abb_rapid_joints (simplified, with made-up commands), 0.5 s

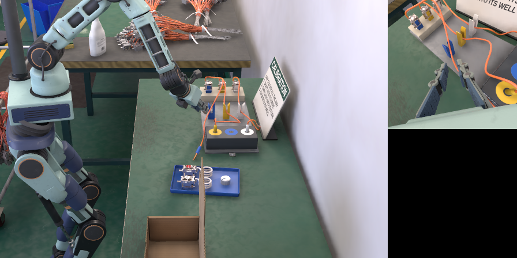R joints 19 42 -10 111 -95 -47 38, 580 -71 896, 51 47 -72, 69 -72 1, 24. Torso joints 373. Base. Camera 90 -1841 1887, 22 83 -51, 97 -24 2
MoveAbsJ [18.6,42.3,-9.7,111.2,-95.0,-46.8,38.0], v10, fine, tool0;
g_MoveTo 24.2;
Set_torso [373.3];
Set_base [0.0,0.0,0.0];

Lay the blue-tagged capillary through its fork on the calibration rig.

MoveAbsJ [20.9,47.7,-9.2,105.3,-98.3,-52.2,35.1], v50, fine, tool0;
Set_base [0.1,0.0,0.0];
